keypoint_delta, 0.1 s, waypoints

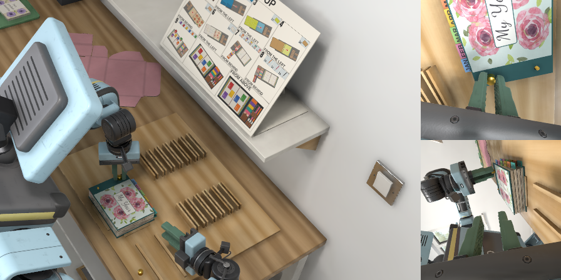R 19 1266 877, -69 15 71, 9 99 -13, 24. L -127 1316 1097, 0 100 1, -99 0 -14, 13. Base. Camera 1380, 7 72 69, 99 -10 0

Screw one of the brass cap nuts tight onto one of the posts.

R501500501498500498498500498 L499500500508500513496500487 B500500500
